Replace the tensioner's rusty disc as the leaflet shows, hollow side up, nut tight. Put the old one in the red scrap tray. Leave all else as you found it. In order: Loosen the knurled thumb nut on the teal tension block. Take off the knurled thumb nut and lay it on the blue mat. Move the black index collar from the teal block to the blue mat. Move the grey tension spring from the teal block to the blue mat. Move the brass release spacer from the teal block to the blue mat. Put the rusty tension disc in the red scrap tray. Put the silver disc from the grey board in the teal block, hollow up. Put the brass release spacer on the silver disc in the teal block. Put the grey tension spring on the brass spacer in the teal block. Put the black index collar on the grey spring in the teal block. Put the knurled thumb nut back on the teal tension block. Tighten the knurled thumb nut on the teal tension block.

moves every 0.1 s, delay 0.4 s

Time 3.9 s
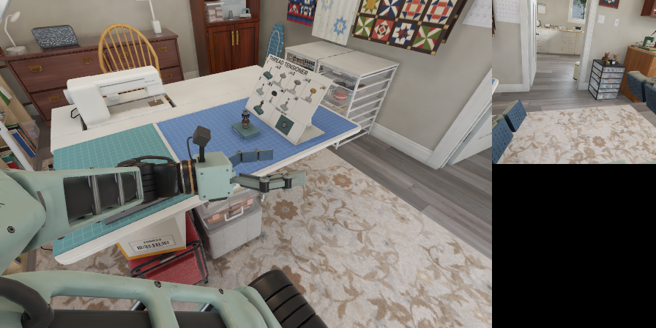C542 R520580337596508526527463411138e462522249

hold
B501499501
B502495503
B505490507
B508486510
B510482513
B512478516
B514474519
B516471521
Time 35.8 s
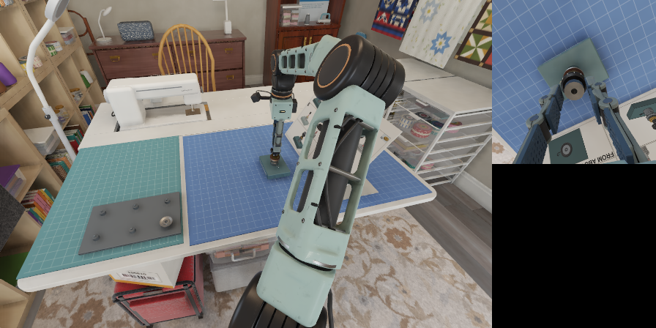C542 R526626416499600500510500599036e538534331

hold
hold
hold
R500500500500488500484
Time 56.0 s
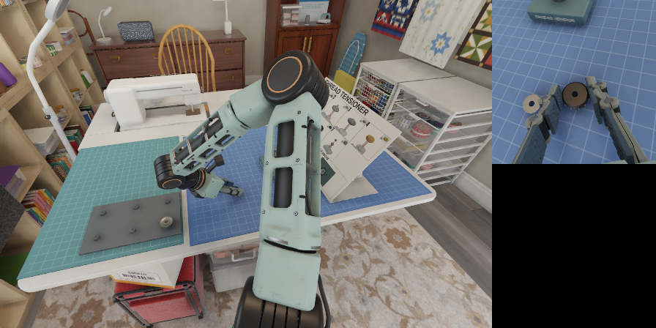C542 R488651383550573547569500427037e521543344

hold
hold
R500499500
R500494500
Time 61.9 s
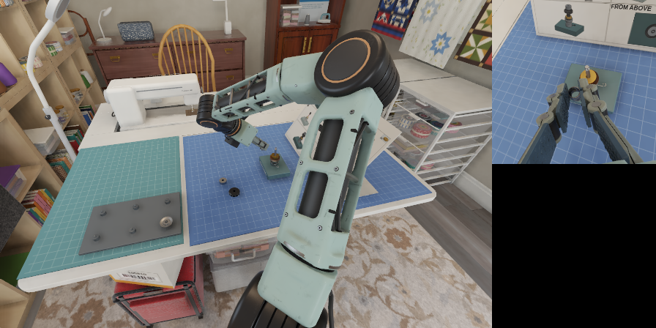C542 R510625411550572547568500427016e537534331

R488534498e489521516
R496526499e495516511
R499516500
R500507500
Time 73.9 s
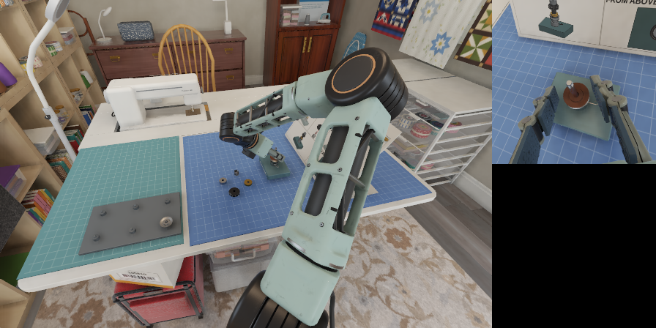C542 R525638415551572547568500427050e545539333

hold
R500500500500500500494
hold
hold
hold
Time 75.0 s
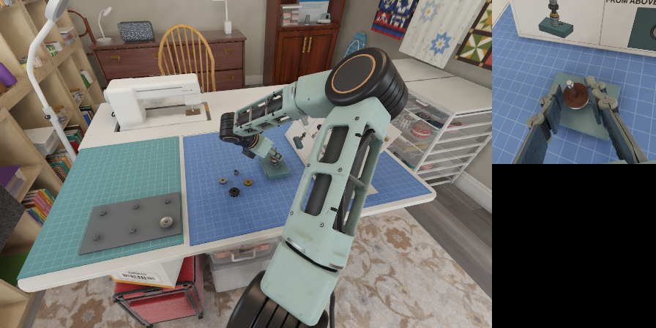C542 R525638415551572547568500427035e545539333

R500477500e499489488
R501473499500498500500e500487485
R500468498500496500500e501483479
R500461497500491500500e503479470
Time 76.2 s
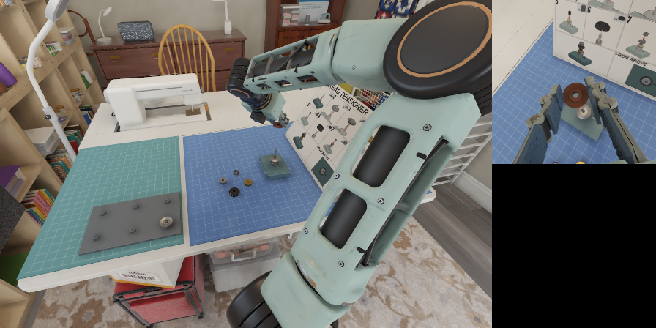C542 R526598412537572559585500447035e549520303

R500482498500493500500
R500491500500496500500
hold
hold
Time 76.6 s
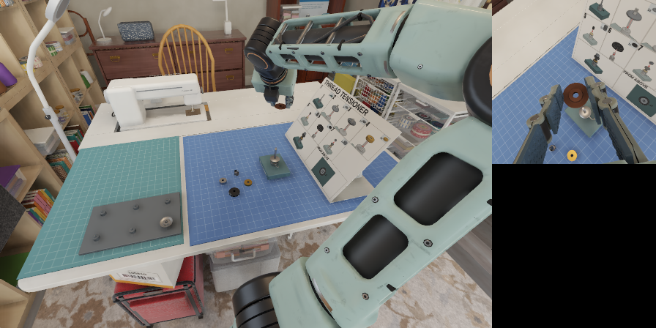C542 R526579410521572566595500470035e558521290

hold
R500500500
B499499500
B498496501
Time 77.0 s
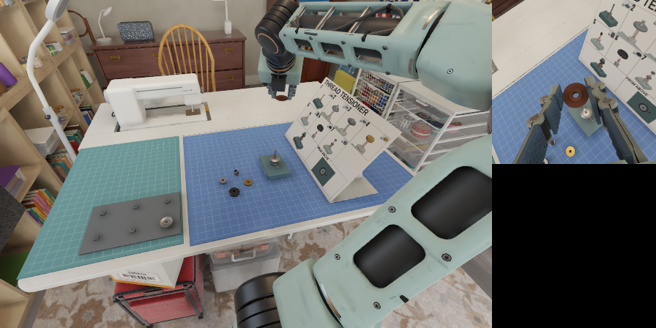C542 R526574409516572568597500477035e561523288

B496493502
B494491503
B492489504
B491486505
B490484506
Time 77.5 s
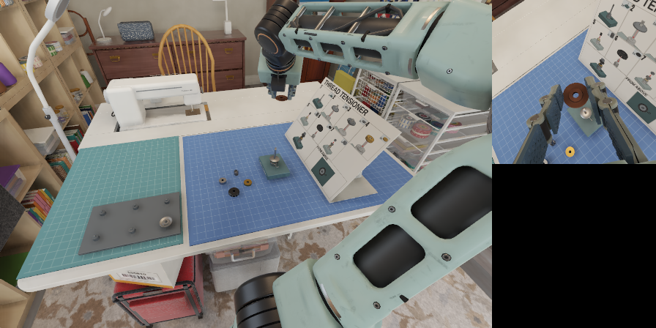C542 R526574409516572568597500477035e562523288

B489482506
B487479507
B485477507
B484474508
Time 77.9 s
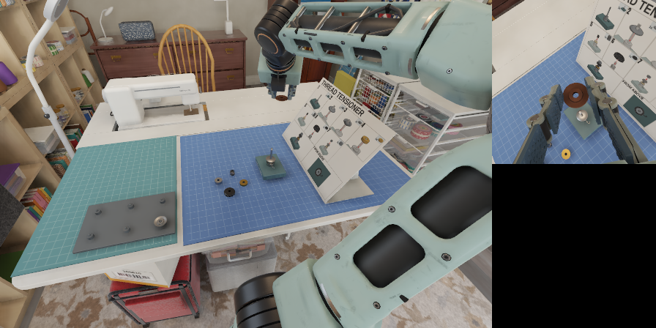C542 R526574410516572568597500477035e562523288

B483473509
B482471510
B481469511
B479467511
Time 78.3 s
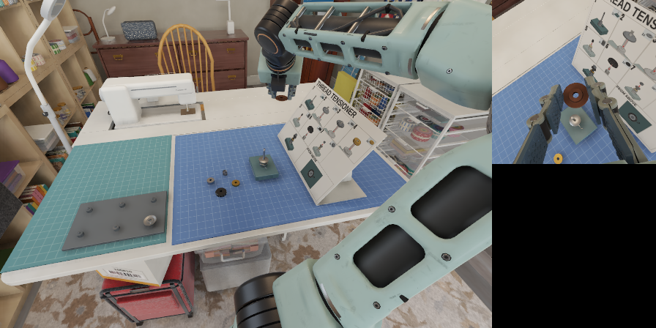C542 R526574409516572568597500477035e561523288

B478466511
B478466511
B478464512
B477462513
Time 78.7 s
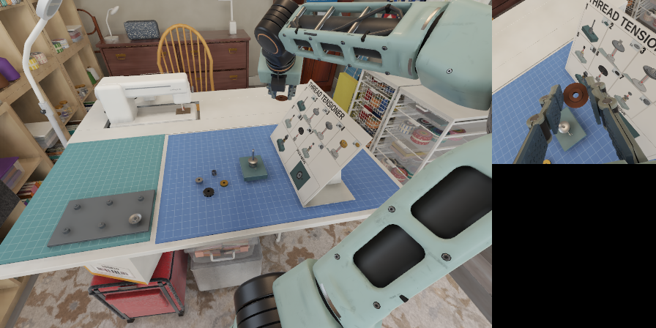C542 R526574410516572568597500477035e562523288

B476461513
B475461513
B476461513
B476461513
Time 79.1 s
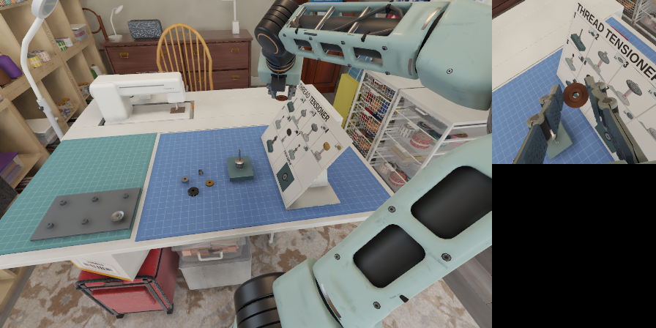C542 R526574409516572568597500477035e562523288

B475460514
B474460514
B475460513
B475460513
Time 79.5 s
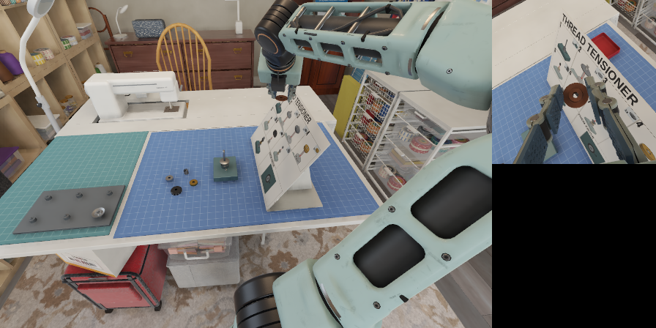C542 R526574410516572568597500477035e561523288

B476462513
B476462513
B477463512
B478464512
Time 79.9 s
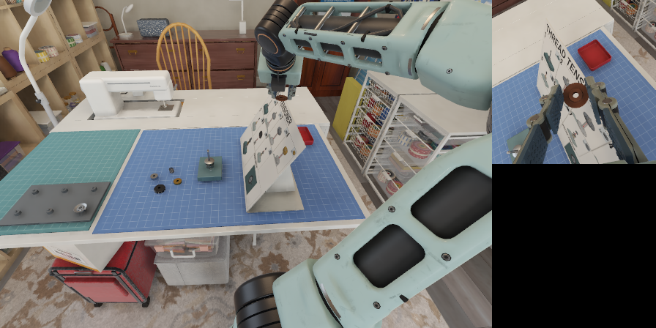C542 R526574410516572568597500477035e561523288

B478465511
B479466511
B480468511
B481470510
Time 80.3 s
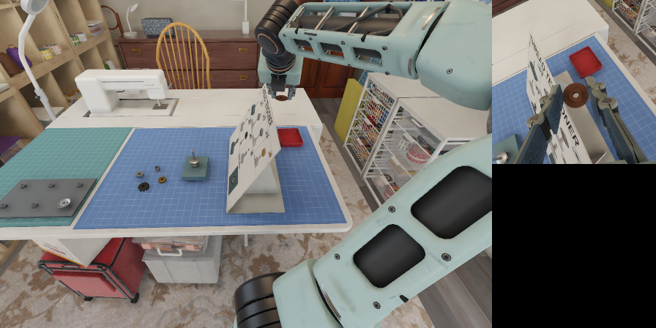C542 R526574409516572568597500477035e561523288

B481471510
B483473509
B484474509
B485476508
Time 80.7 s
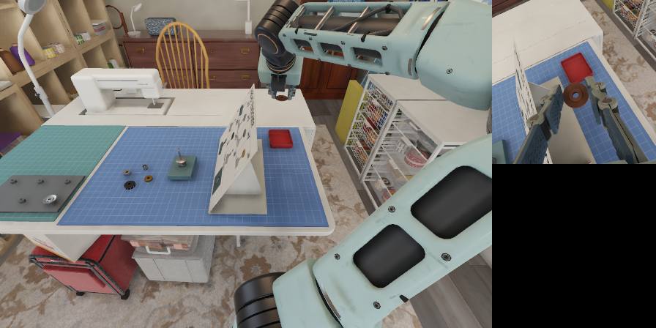C542 R526574409516572568597500477035e561523288

B487480507
B488482506
B490484505
B491486504
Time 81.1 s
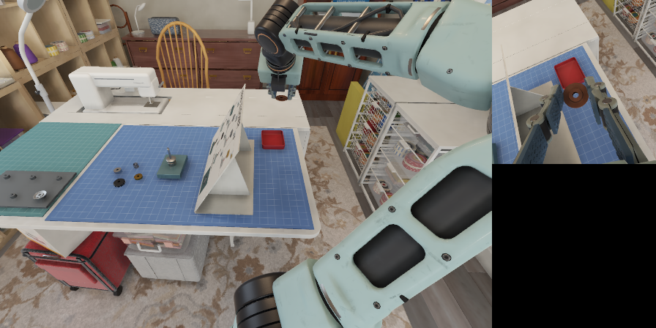C542 R526574409516572568597500477035e561523288

B493489504
B495491503
B496494502
B498497501
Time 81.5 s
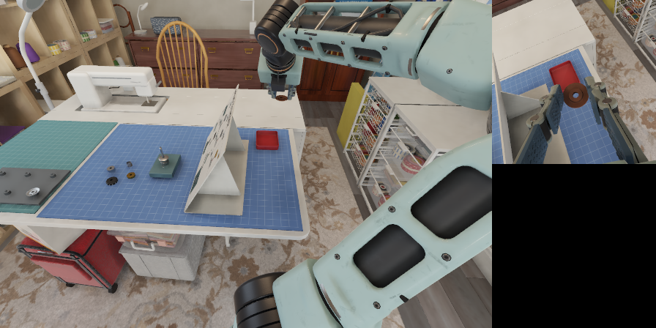C542 R526574410516572568597500477035e561523288

hold
hold
hold
R499505505
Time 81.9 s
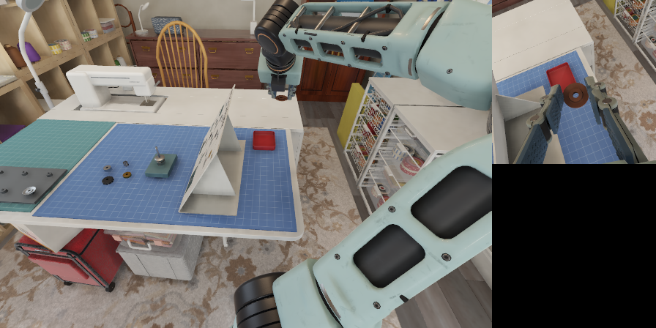C542 R526574409516572568597500477035e561523288

R498511511500499500500
R497518520500498500500
R497525527500497500500
R496530533501496500500
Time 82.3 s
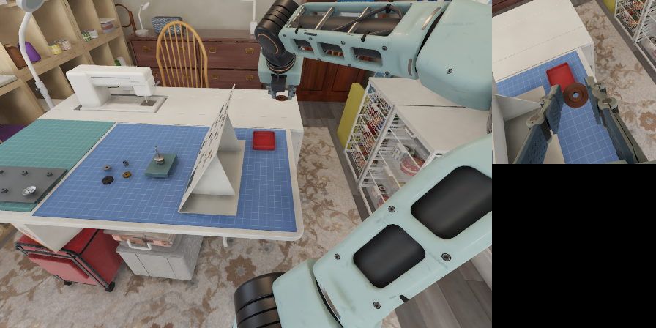C542 R526574409516572568597500477035e561523288

R494534535501496500500
R494534536501497500500e502520537
R495535537501496500500e503524537
R495537537501496500500e502526536
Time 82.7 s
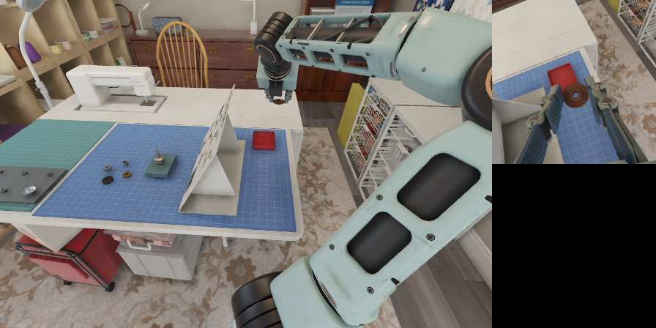C542 R525582418515572567598500479035e561525296

R494537535501496500500e500527534
R494538535501497500500e499528533
R495538534501497501500e498530532
R496540533501497501500e497531530
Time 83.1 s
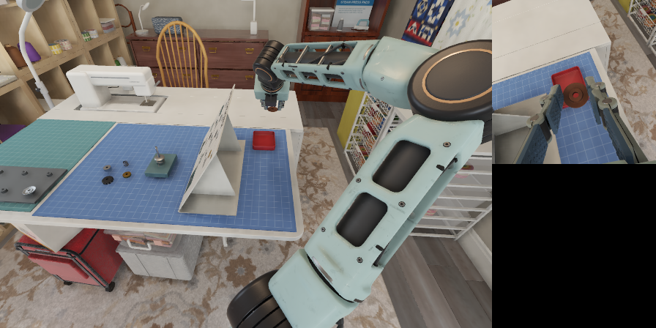C542 R522598434511572568599500485035e561533312

R496541530501497500500e496532527
R496539525501497500500e495529523
R498535519501498500500e496525518
R499527511e498518512
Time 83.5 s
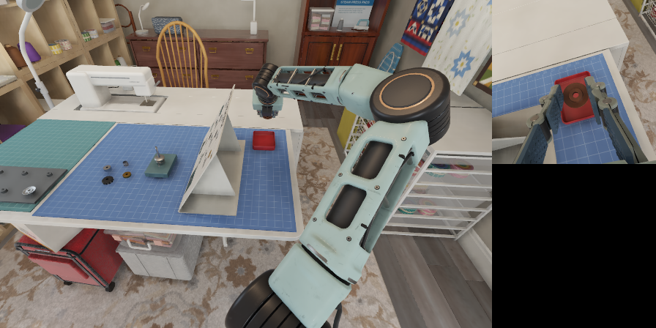C542 R520614449507572569599500489035e560545328

R499518505500499500500
R500509502
hold
hold
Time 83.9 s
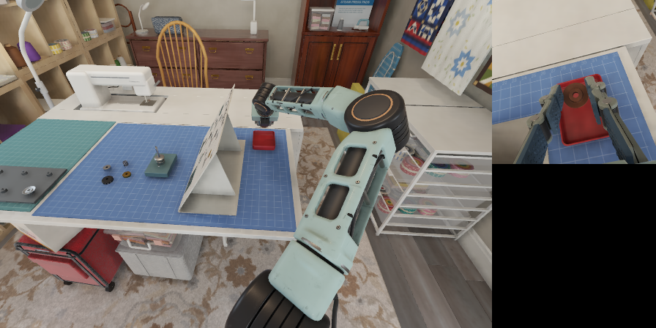C542 R518632460505572569600500493035e558558338

hold
R501507497
R502515494
R502524495
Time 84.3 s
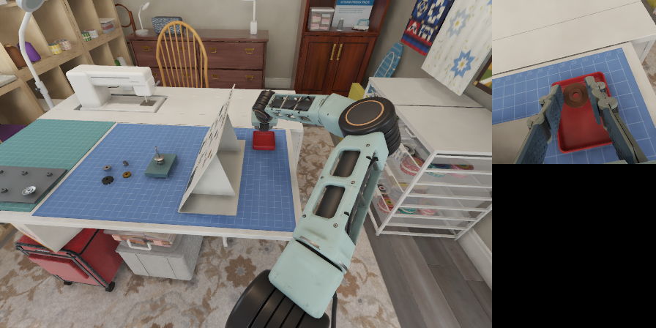C542 R518637461504572569600500494035e558561340

R501529497e504515504
R500524498e504515504
R501516499
R500507500
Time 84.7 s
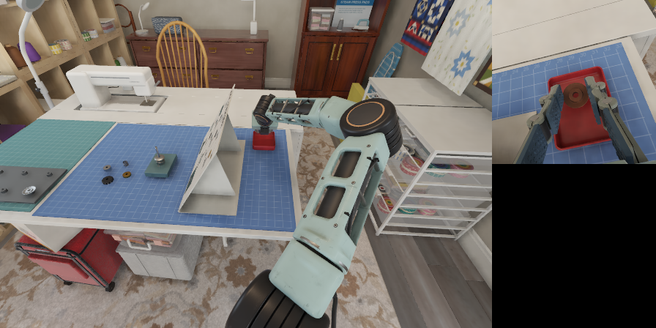C542 R518641460504572569600500494035e558562340

hold
hold
R500501500500500500515
R500501500500500500512
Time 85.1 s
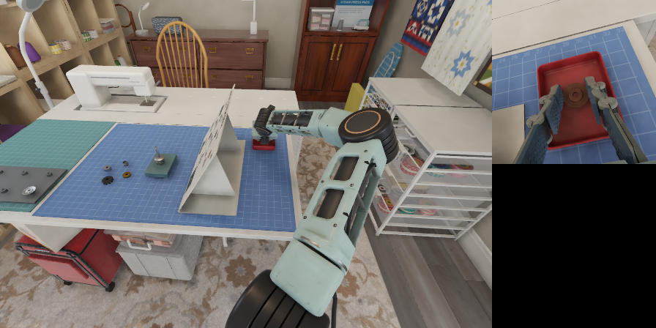C542 R519650459504572569600500494035e559567341

hold
hold
hold
R499497500
R499492500
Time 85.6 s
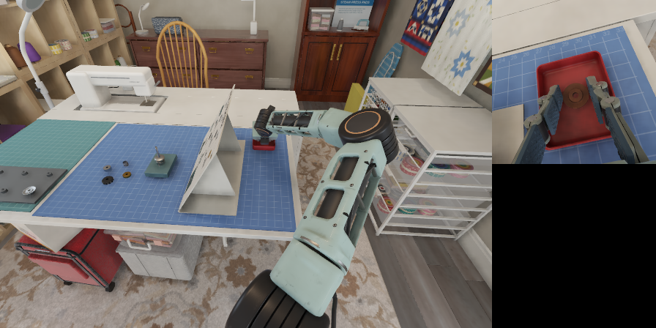C542 R519650459504572570600500494044e560567341

R500484500
R501478499
R500468495e501481490
R499460488e503477486
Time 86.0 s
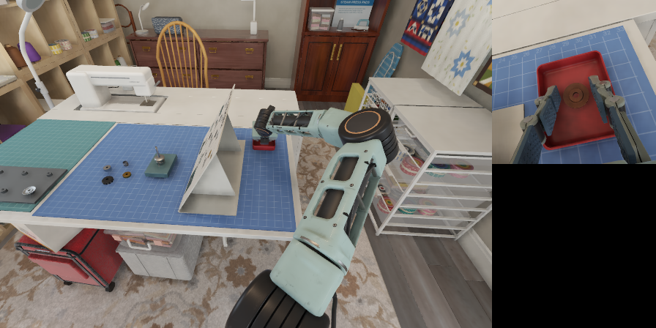C542 R518650459504572569600500494047e559567341

R499457479500501500500e505472480
R498459472e505468475
R498463468499502500500e504468473
R498464467e502469471
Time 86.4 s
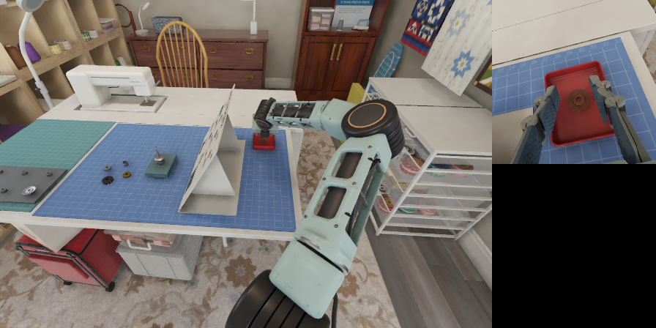C542 R518640458504572569600500494047e559561338

R498464466e501470469
R498464466500501500500e500472468
R498464467500502500500e499473468
R498463466499502500500e498475466
